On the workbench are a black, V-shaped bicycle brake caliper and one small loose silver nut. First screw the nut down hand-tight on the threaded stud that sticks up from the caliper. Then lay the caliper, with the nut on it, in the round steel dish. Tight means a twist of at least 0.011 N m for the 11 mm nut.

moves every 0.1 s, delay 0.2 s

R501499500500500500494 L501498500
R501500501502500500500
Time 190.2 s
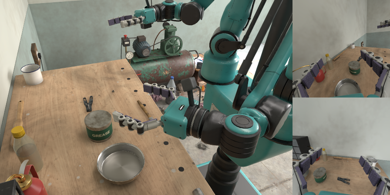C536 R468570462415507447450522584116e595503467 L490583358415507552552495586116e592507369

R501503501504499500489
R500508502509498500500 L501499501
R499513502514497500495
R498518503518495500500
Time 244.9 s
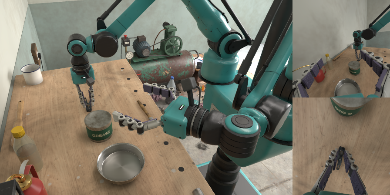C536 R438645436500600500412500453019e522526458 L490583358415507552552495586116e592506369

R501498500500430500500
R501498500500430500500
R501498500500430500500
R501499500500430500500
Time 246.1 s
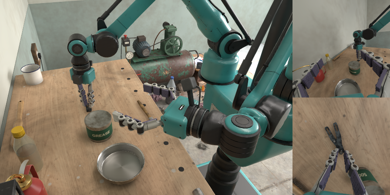C536 R438645436500600500597500477019e522526458 L490583358415507552552495586116e592506369

R501499500500430500500
R501498501500430500500
R501498501500430501500
R501498501500442501500
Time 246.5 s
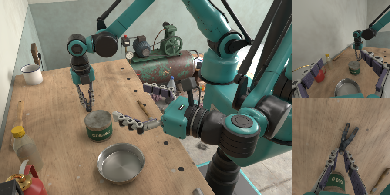C536 R438645436500600500584500554019e522526457 L490583358415507552552495586116e592506369

R501498500500463500500
hold
hold
hold
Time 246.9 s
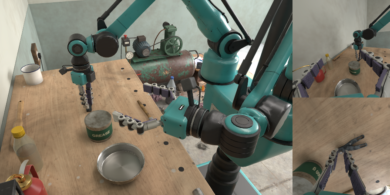C536 R438645436500600500532500595019e522526458 L490583358415507552552495586116e592506369

R501499501
R501499501499500500489
hold
hold
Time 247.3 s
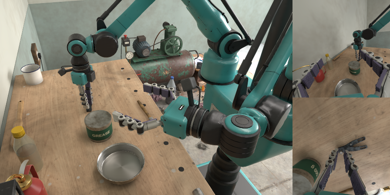C536 R438645436500600500527500596019e522526457 L490583358415507552552495586116e592506369

hold
R501498500500504501500
R501499500500522500497
R501499500500544500500
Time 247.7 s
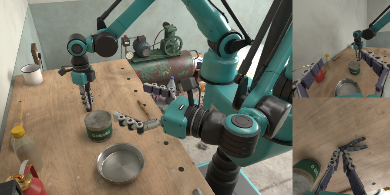C536 R438645436500600499527500596010e522526458 L490583358415507552552495586116e592506369

R501500500500560500500
R501500500500567500500
R501500501500569500500
R501500501500570500500
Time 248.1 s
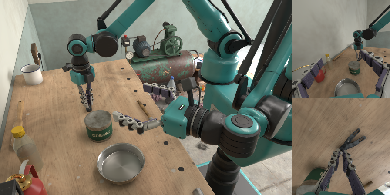C536 R438645436500600500569500572010e522526458 L490583358415507552552495586116e592506369

R501500501500571500500
R501500501500571500500
R501500501500570499500
R501500501500570499500
